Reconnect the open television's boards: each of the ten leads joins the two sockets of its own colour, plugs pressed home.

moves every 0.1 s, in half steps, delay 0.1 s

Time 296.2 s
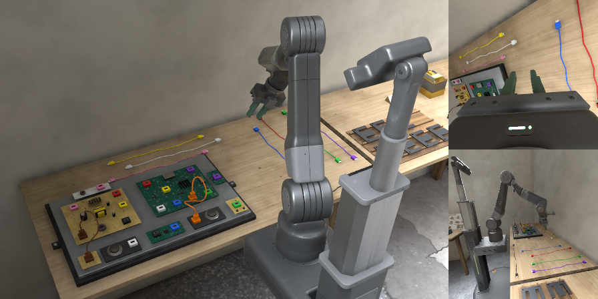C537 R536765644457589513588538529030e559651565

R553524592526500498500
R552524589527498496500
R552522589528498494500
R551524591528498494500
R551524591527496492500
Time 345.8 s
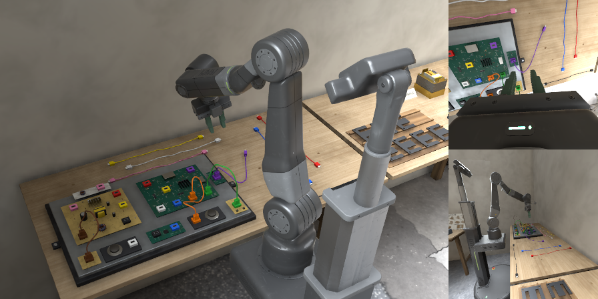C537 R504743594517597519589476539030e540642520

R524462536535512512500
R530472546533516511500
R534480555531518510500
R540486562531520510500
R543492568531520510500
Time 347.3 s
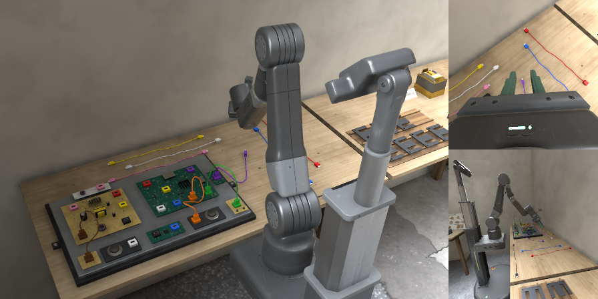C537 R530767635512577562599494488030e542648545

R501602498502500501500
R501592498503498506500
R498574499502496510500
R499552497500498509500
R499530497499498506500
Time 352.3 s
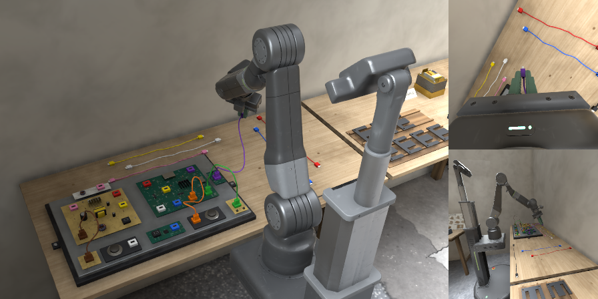C537 R524755631500591542590518461009e541645536

R405472465482506529500
R403482462480502530500
R404488458475502530500
R409494454473502529500
R415496450472500528500
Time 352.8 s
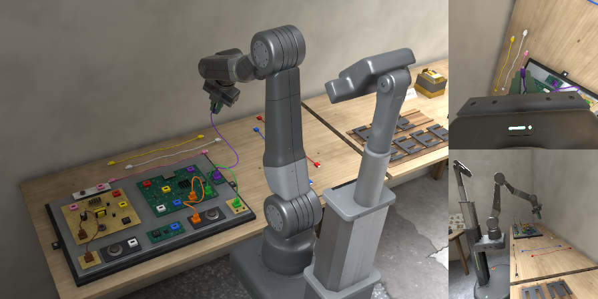C537 R498747622478594527580534451009e539644532

R427496441470498527500
R440496434469498524500
R463506433469502520500
R485518440469504515500
R498538458468506513500
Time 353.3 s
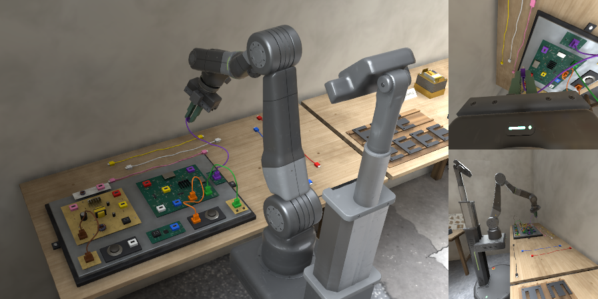C537 R480746606456590502572536441009e538644532

R502554476465510511500
R503560490465512511500
R504560497466512509500
R503560499466514509500
R501560498467514512500
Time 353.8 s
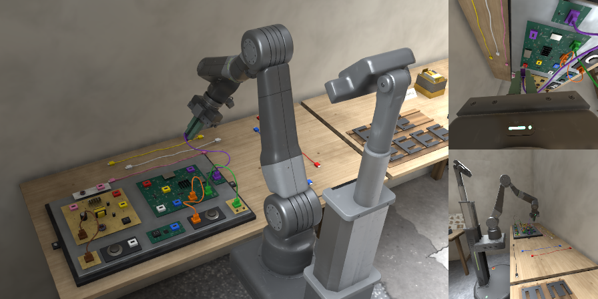C537 R480760600446582479563522425009e534650545

R501558498468514513500
R503554499471514512500
R502550496477512508500
R502546496483508507500
R501534498491506504500
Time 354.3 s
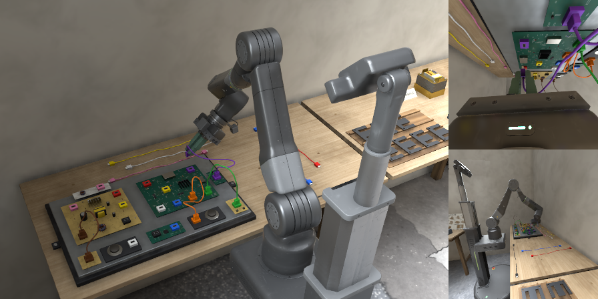C537 R480776600435568466551505414009e531661564

R501522498496504503500
R501510498
hold
hold
hold
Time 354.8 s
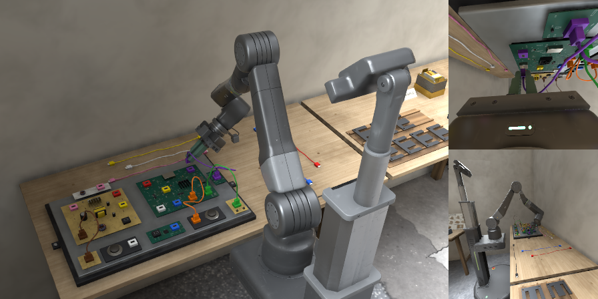C537 R480781600433565464548502412009e530665570

R505510498498500499500
R512522499
R511526501
R505524498
R501522498
R501520498
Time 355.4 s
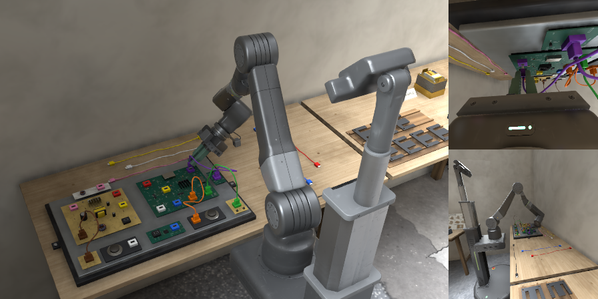C537 R481787600433565464548501412009e530668574

R501520498
R499520497
hold
hold
R499506497
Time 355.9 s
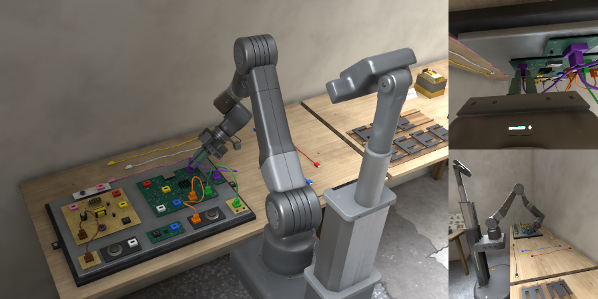C537 R482789600432563463548502412009e529670576

R499498497
R499496497
R499496497500500500500
hold
hold
R499496497500500500521
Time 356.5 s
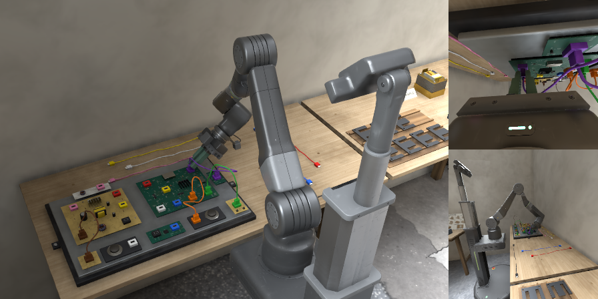C537 R482789600433564464548501412009e529669575

hold
hold
hold
hold
R501498498
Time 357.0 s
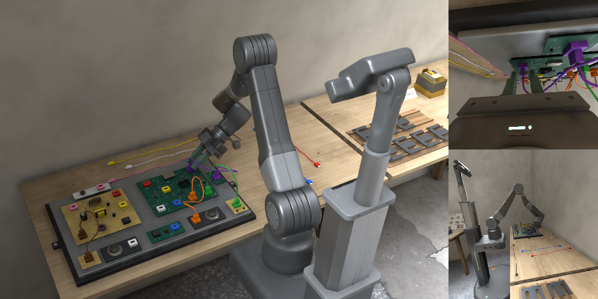C537 R481788600433565464548501412030e529669575

hold
hold
R501498498
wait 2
R501498498
R508488502502500496500
R520470509505498491500
R529454513508498481500
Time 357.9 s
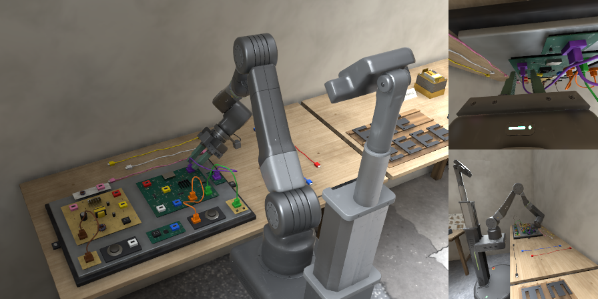C537 R482787601433565464548501412030e530668574

R533444515512498473500
R528440515516500470500
R525438513517500468500
R520428509518500471500
R517410507514500478500
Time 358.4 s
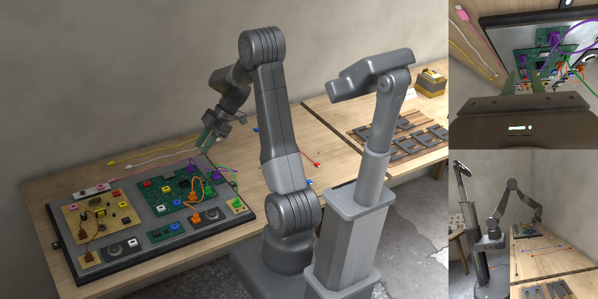C537 R490773605451583472549499413030e532656558

R513400505510500485500
R510398503509500491500
R521412500511502492500
R541432499516504486500
R562456499521506477500
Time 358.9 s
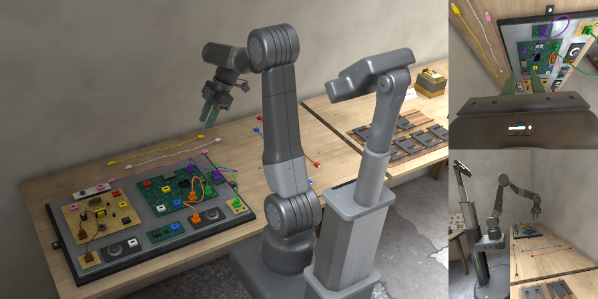C537 R494748606464591483548503413030e538646539

R577474500521506473500
R586488500520508470500
R589496502521510468500
R592502502520508467500
R594504502518508466500
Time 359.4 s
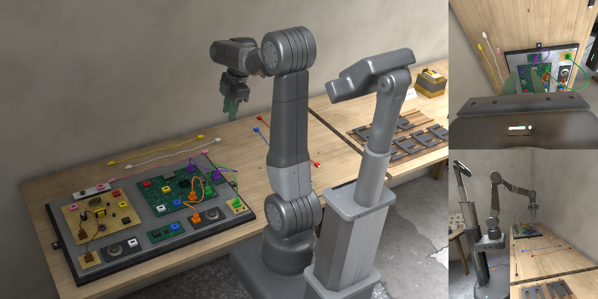C537 R515741607487599503543509410030e546642525

R598506503519508465500
R601508502519508465500
R603508503519506465500
R607510503516506466500
R609512504514506465500
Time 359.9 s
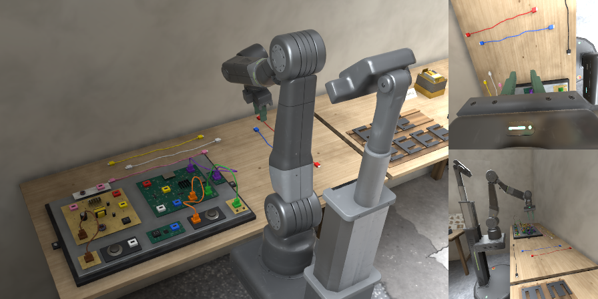C537 R542742608519596520540511409030e549640519

R612514503513506466500
R610518502511506467500
R610520502510506469500
R609522504506506472500
R610526502504506475500
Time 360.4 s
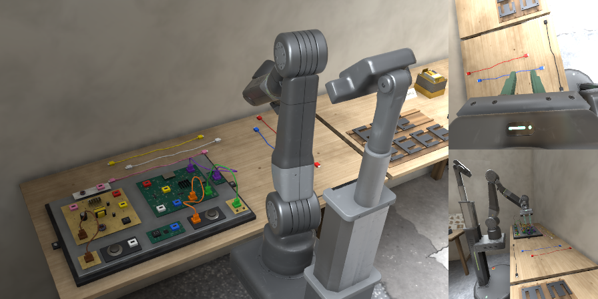C537 R571746609548583529538510408030e551641521

R610532502502506479500
R608536501501504480500
R606540502500504484500
R602546500498504487500
R599552501498504492500
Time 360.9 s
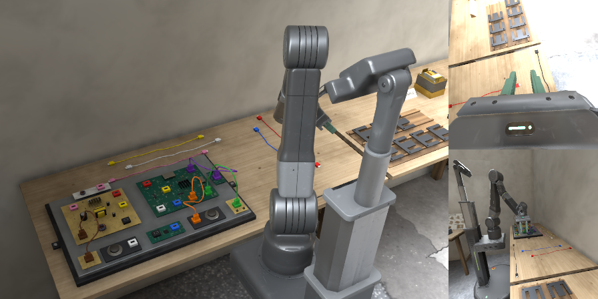C537 R601754610564572528535505407030e556644535

R597556502498502495500
R595560501497502496500
R590566501496500500500
R583572501496498503500
R577578500497496505500
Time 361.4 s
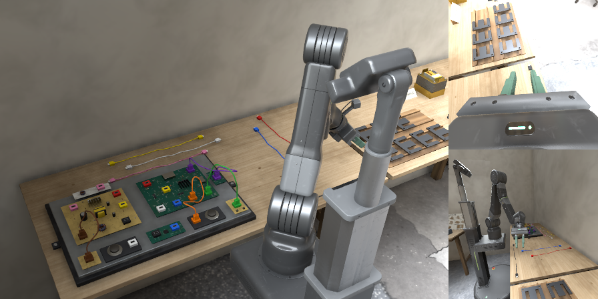C537 R627770611567570524534500406030e573652552

R564580498497496505500
R548578499497496505500
R528566499499496506500
R514548499
R504530497
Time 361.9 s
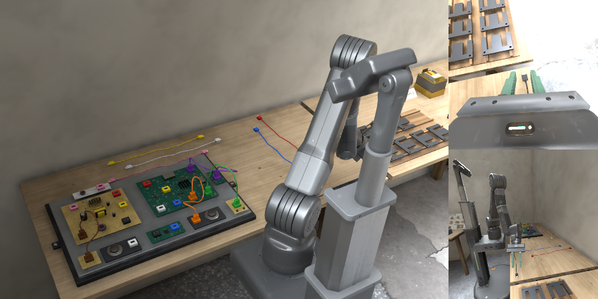C537 R643791612563574525537500407030e593664563

hold
hold
hold
hold
R498512499
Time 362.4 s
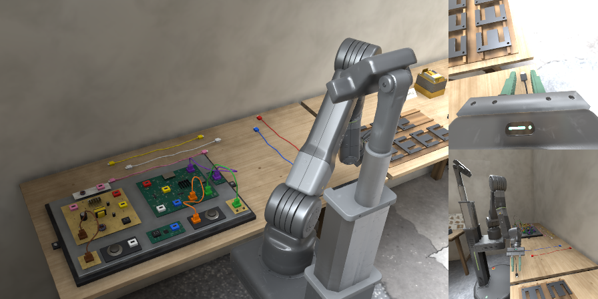C537 R643795612562574525537500407030e596667565

R498526499
R498530499
R498524499
R498514499
R499504497
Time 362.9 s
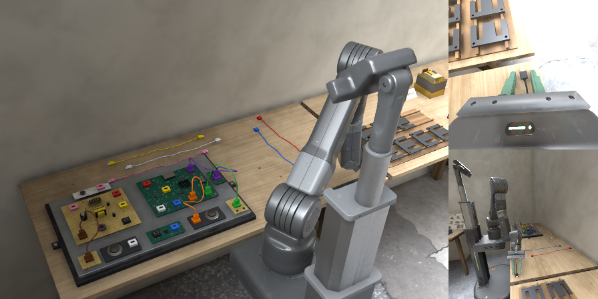C537 R643801612562574525537500407030e599671568

hold
R499498497500500500470
hold
hold
hold
hold
